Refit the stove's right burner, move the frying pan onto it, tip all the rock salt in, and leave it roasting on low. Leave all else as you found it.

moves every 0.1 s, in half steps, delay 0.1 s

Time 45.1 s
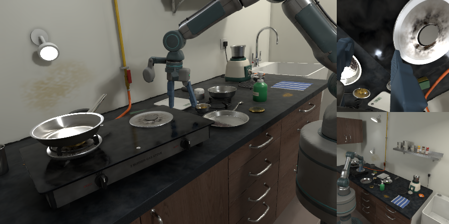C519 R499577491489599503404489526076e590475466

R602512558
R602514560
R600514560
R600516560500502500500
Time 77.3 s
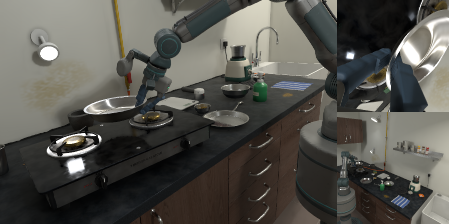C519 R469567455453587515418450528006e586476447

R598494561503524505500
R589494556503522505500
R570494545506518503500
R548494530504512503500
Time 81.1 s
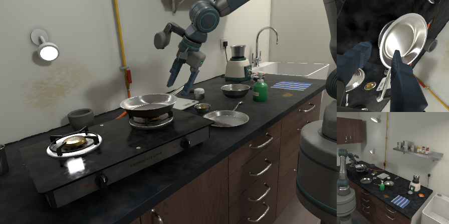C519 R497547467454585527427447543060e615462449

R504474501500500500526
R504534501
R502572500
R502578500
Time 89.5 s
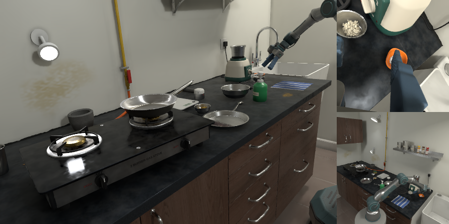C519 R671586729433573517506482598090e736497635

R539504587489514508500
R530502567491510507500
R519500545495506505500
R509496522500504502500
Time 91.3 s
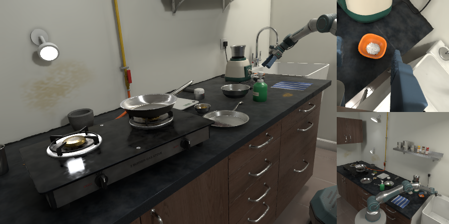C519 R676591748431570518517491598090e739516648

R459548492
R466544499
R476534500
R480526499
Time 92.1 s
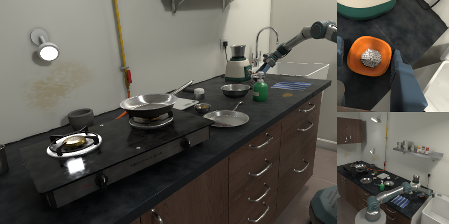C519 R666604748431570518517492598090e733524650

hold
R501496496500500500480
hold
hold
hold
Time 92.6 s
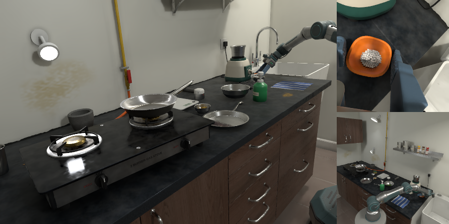C519 R665604748431570518517492598080e733525650

hold
hold
hold
hold
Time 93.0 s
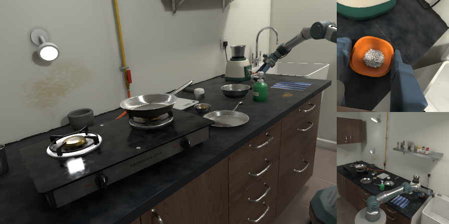C519 R665604748431570518517492598080e733525650

R501482496
R503464494502498500500
R510440489503494496500
R515430482503490492500
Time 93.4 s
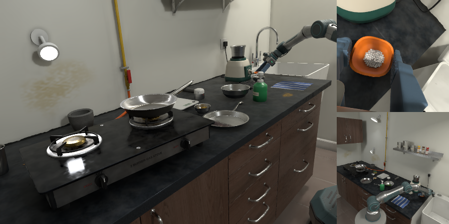C519 R666600748431570518516491598079e733523650

R519414470505486491500
R522406461506482489500
R520398450506478487500
R515400444506478485500
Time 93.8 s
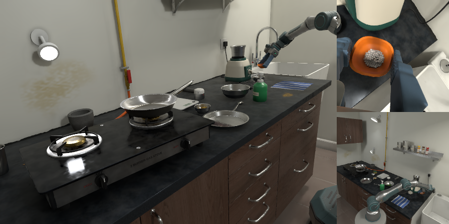C519 R670583742434574514506486599079e735512645

R504406434506476487500
R497410427504476486500
R488418419504476488500
R479424414504476488500
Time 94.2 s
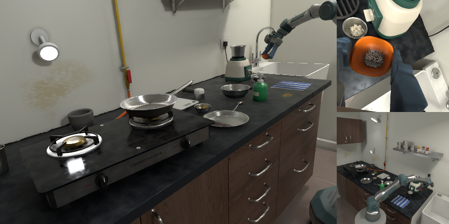C519 R670563727440580506486482597080e735494633

R471434409504476488500
R466440408504476488500
R458448407503476490500
R452454404502476490500
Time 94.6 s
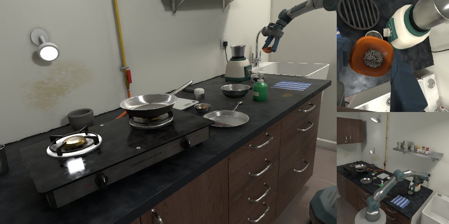C519 R664552710446584500469481593080e732484622

R446462405502476490500
R441468406501474492500
R439474408501474492500
R437476409501474492500
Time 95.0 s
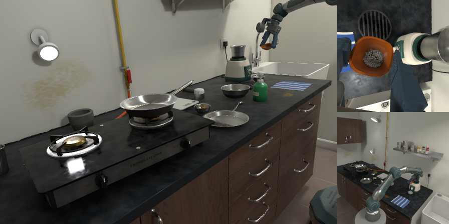C519 R653546691452588492453482586080e728478613

R431480411501476494500
R426484412501476494500
R424488416501476494500
R421490421501474496500
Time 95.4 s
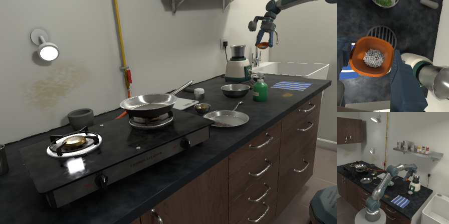C519 R640543676458590487440483578080e723477608

R418492425499474496500
R416494428499474496500
R419496435499476496500
R426498444498478498500
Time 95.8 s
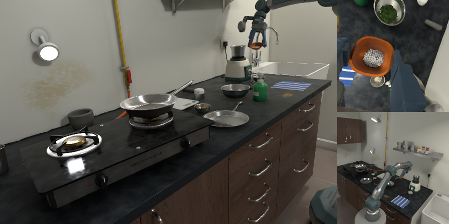C519 R621542660465591479425486564080e710482605

R444496459498484500500
R461496474498490500500
R484496487
R497498495
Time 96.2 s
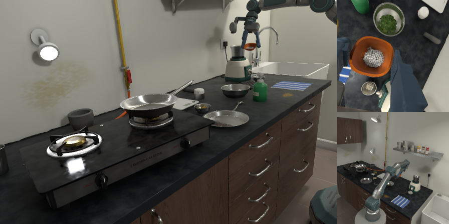C519 R612542654469592475419488558080e703487606

hold
hold
hold
hold
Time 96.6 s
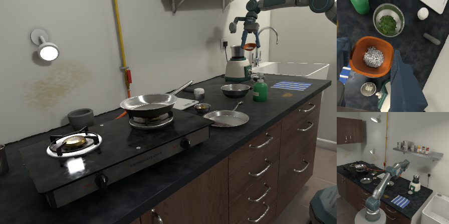C519 R612542654468591475420488558080e703487606

hold
R504498501
hold
hold
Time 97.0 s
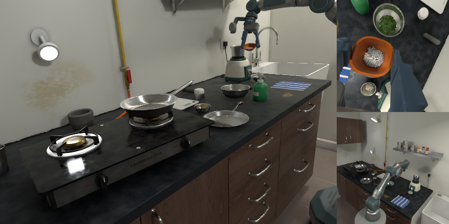C519 R612542654468591475420488558079e703487606

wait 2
B500503500
B500509500
B500517500
B500524500
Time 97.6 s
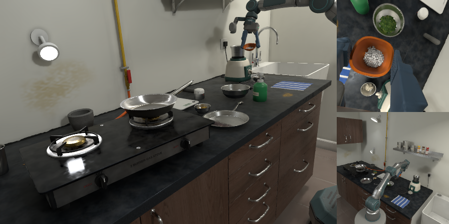C519 R612542654468591475420488558079e702487605

B500530500
B500537501
B500543501
B500549501
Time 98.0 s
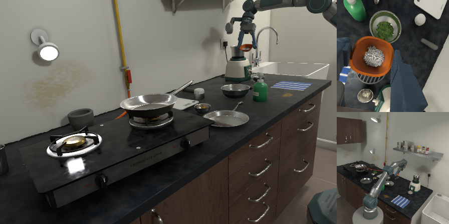C519 R602542644468591475420488558079e691487594

B500554500
B500560500
B500565501
B499568501
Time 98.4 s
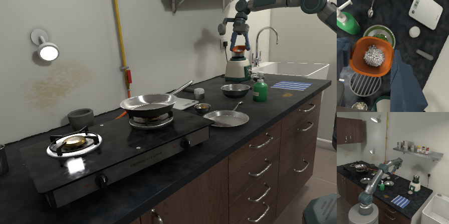C519 R588542630468591475420488558079e679487582

B499571501
B500574501
B500577501
B500579501
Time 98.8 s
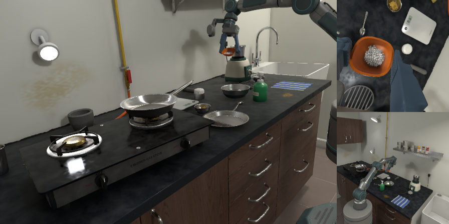C519 R565542607468591475419488558079e653487557

B500579501
B500579501
B500579501
B500578501
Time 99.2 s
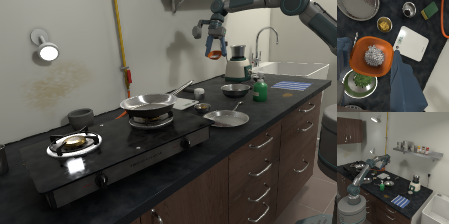C519 R545542587468591475419488558079e636487540

B500576501
B499574501
B499571501
B500567500
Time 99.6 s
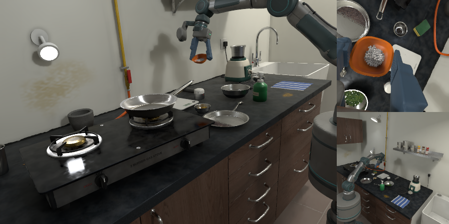C519 R523542565468591475419488557079e614487518

B500563500
B500559501
B500554501
B500548501
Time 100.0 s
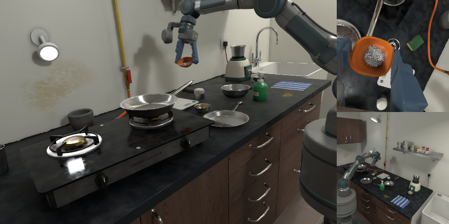C519 R502542544469591475419488557079e592487496

B500542500
B500535500
B500529500
B500522500
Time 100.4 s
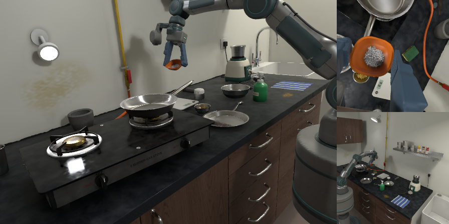C519 R492542533469592475419488557079e583487487

B500515500
B500508500
hold
hold
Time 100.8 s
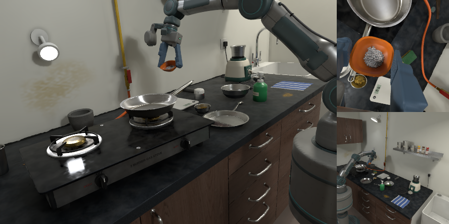C519 R487542529469592475419488557079e579487482

hold
hold
R501498496
R495500483500496500500
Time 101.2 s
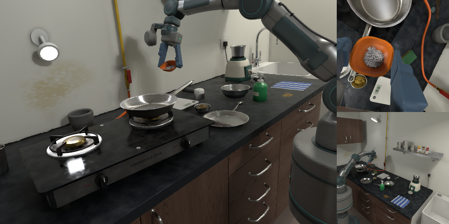C519 R487542529468591475419488557079e578487482

R485504467498490500500
R470516445498480498500
R460530431498474498500
R454544420496472497500
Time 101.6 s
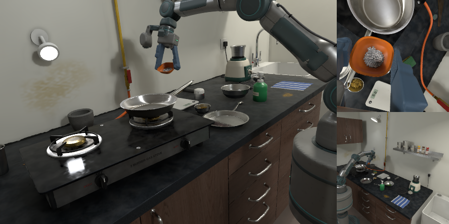C519 R483544521472592471414489549079e576488481

R454546420494472499500
R457542423494472499500
R460532429494474499500
R470518443496480501500
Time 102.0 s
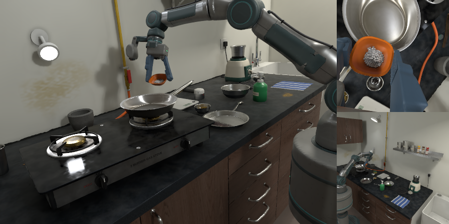C519 R473553506480591464406492532079e567494478

R480508460498486502500
R493500479
hold
hold
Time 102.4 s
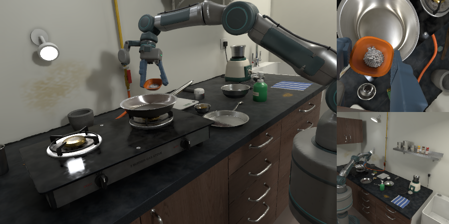C519 R469556499483590461403492524079e562498476

hold
hold
R503498496506500499500
R503500494513500496500
R502502488523500493500
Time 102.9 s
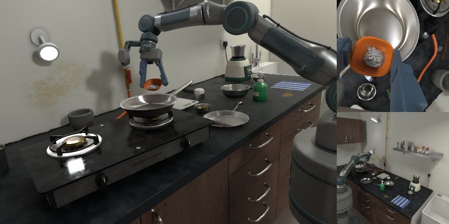C519 R469556499483591462403492524079e562498475

R500504486532500491500
R498502484536500489500
R498502484538500490500
R500504486538500490500
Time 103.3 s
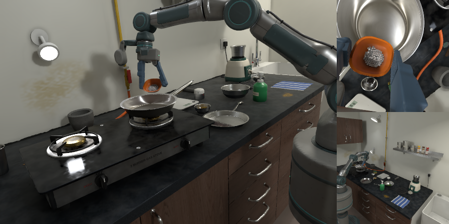C519 R468557496488597480403493522080e562494468

R500502484538500490500
R500502486538500488500
R500500486540500488500
R500502488540500490500
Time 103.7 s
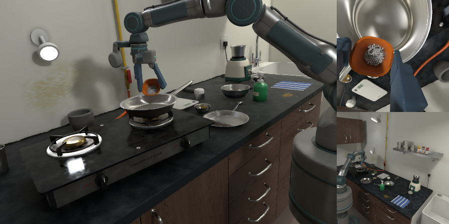C519 R467558493495600506402494521080e560491459

R500500486538500490500
R500500488538498490500
R500500488538498488500
R500498488538500490500
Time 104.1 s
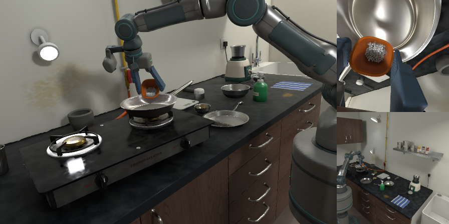C519 R467559491503595532402496519080e558491450

R500498488538500490500
R500498488538500490500
R500498488538500488500
R500494488540500490500
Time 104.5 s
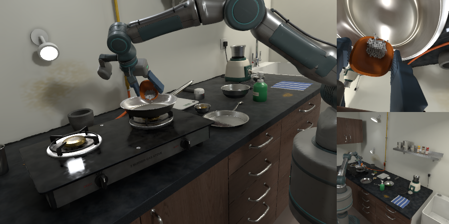C519 R466559488509582556402499518080e554494442

R502496486540500490500
R502494486538500490500
R500496488538500490500
R500496490538500490500
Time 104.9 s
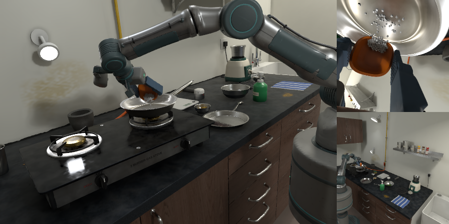C519 R465559485515561577402501518080e548502434

R500496488540500490500
R500494488538500488500
R500494488538500488500
R500494488538500490500
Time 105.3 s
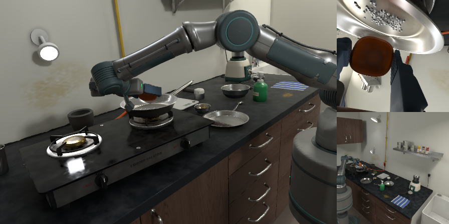C519 R465558483519541589402503519079e544508429

R500496488540500490500
R500496486538500490500
R500496488534500491500
R501494492525498494500
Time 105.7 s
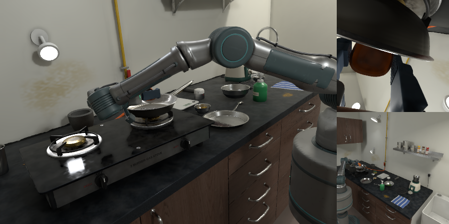C519 R464558480521511597402505520079e539519425

R503496494517500495500
R505496497509500497500
hold
R504496501
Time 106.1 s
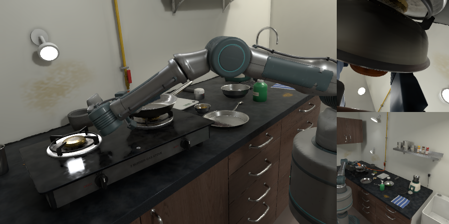C519 R463558479521501598402506521079e538522424

hold
hold
hold
R504494503494500501500
R505490505485500504500
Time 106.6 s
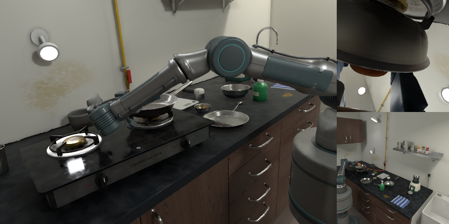C519 R463558479521502598402506521079e538522424

R507482509474500508500
R508478511468500511500
R510476516464500513500
R513476522463500515500
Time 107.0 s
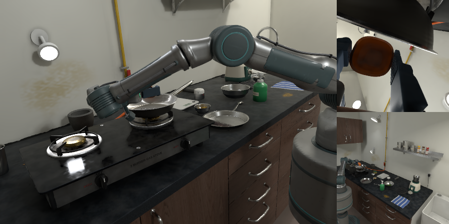C519 R464555481520519596402505520079e541515426

R524472544468500521500
R536466566475502531500
R546454580480504535500
R546444580484504538500
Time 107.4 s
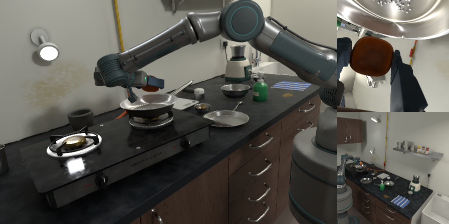C519 R470548493515542589403489521079e552496434

R545438578486504538500
R545440576486506538500
R545446576485506534500
R542456571485506530500
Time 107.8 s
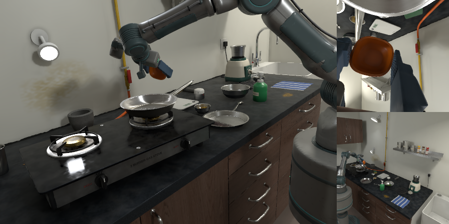C519 R477538507506552585408469526079e564484440

R534472558488504524500
R524484540493502517500
R513494520
hold
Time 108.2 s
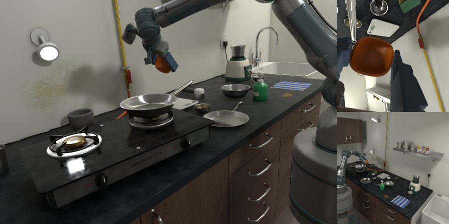C519 R483534517499559581414458530079e574476446

R504498499500502500500
R504496499
hold
B500499500
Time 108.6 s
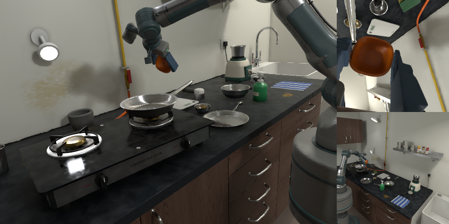C519 R483533518500559581415458531079e574476446

B500494500
B500487500
B500480500
B500473500
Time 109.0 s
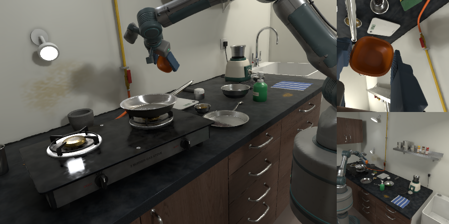C519 R485534520500559581415458531079e576476448

B500467500
B500460499
B500454499
B500448499
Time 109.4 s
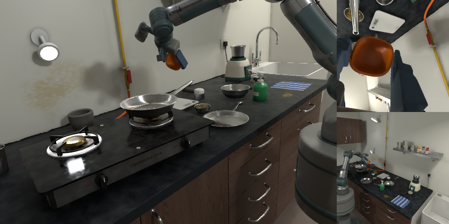C519 R495533530500559581415458531079e585476457

B500443499
B500438499
B500434499
B500430499
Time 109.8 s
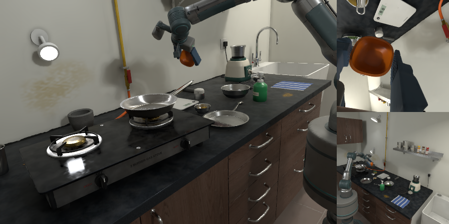C519 R512533547500559581415458531079e601476473

B500427499
B500424499
B500423499
B500422499
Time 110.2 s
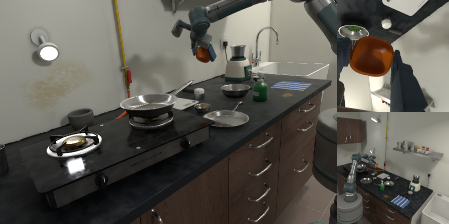C519 R536533571501559581415458531079e627476499

B501421499
B501420499
B500421499
B499423499
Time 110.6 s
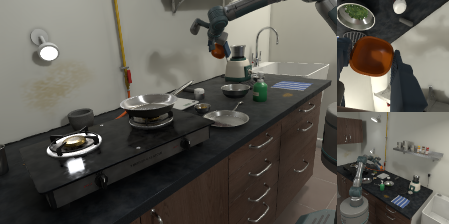C519 R556534591501559581415458532079e643476516

B500425499
B500427499
B500431499
B500435499
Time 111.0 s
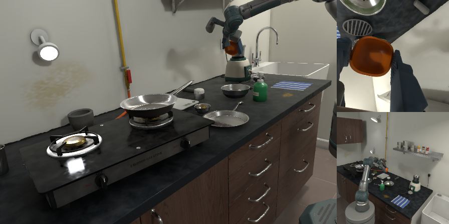C519 R580534615501559581415458532079e670476542

B500439499
B500443499
B500449499
B500455500
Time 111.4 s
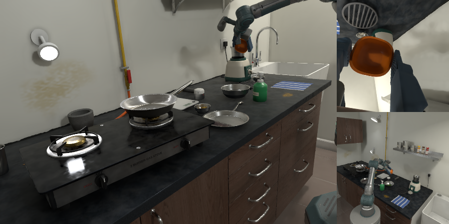C519 R595533630501559581415458532079e683476555

B500461500
B500467500
B500473499
B500480500
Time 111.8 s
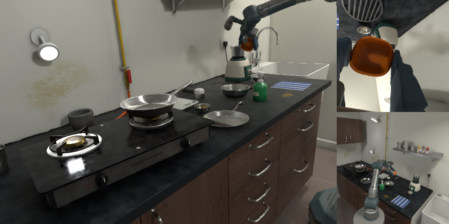C519 R606533640501559581415458532079e695476566

B500488500
hold
hold
hold
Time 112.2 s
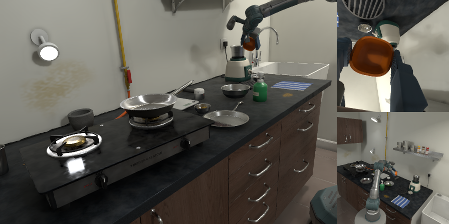C519 R609533644501559581415458532079e699476570

hold
hold
R521498511497502506500
R539498524494504513500
